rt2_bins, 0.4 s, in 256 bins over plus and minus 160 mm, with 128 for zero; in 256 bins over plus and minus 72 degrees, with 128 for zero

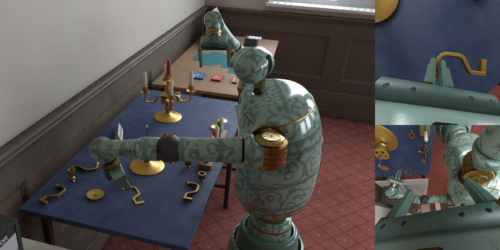R 255 -332 440, -7 65 -76, -99 -10 1, 110. L 581 58 63, -40 -19 -90, -41 91 -1, 9. Base. Camera 351 1350 985, 1 -89 -45, -100 -2 3

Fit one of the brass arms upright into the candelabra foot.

0 128 128 128 128 128 128 0 130 129 130 135 107 77 255 128 128 128
